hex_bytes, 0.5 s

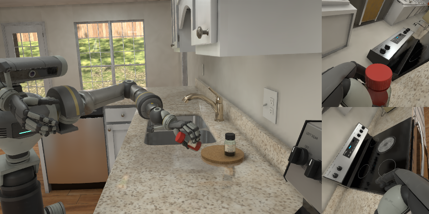R -287 150 668, 90 23 38, 25 42 -87, 81, tips 13 -10 103, 18 89 104, 3 90 105, -11 90 102, -24 88 86. L 97 336 900, 47 75 -47, -46 66 59, 38, tips 12 -12 104, 18 -61 106, 3 -64 105, -10 -60 102, -23 -58 92. Camera 446, -1 21 98, 100 4 0

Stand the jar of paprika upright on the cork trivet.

8008008008008008000008008008008008008008008008008008008008008008004D688A793763A97461B5F8008008008008008008008008008067ED806800800800
